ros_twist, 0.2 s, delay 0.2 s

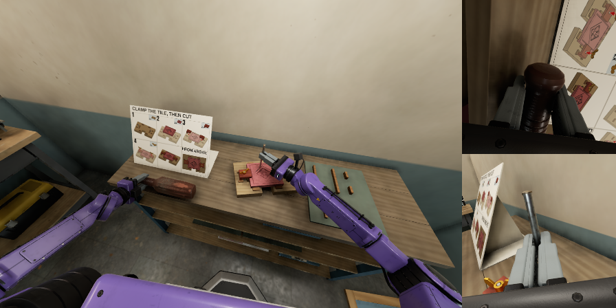R 603 -64 148, 60 80 2, 80 -60 0, 7. L 470 467 39, 87 -5 -49, 49 -5 87, 34. Base. Camera 129 12 649, 67 9 -73, 14 -99 0

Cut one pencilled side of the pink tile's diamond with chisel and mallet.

right_twist: {linear: {x: 0.000, y: 0.000, z: 0.000}, angular: {x: 0.00, y: 0.00, z: 0.00}}
right_gripper: {position: 0.000}
left_twist: {linear: {x: 0.024, y: -0.006, z: -0.008}, angular: {x: 0.10, y: 0.66, z: -0.03}}
left_gripper: {position: 0.000}
cmd_vel: {linear: {x: 0.000, y: 0.000}, angular: {z: 0.00}}
